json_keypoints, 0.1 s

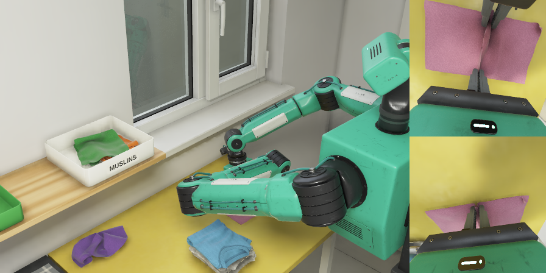R 607 -57 796, -21 0 -98, 0 -100 0, 9. L 493 -52 795, 22 0 -98, 0 -100 0, 3. Base. Camera -458 1077 1907, 65 -58 -49, -67 -75 0
{"right": {"points": [631.8, -57.5, 912.8, 606.5, -43.0, 795.5, 606.6, -71.7, 795.5]}, "left": {"points": [467.2, -52.8, 912.2, 493.1, -63.9, 795.0, 493.2, -41.0, 795.1]}, "base": [0.0, 0.0, 0.000]}

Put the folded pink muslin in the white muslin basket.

{"right": {"points": [632.3, -57.6, 914.2, 606.7, -45.5, 796.9, 606.8, -70.0, 796.9]}, "left": {"points": [468.4, -52.5, 913.9, 493.9, -63.8, 796.6, 494.0, -39.8, 796.7]}, "base": [-0.1, 0.0, 0.000]}
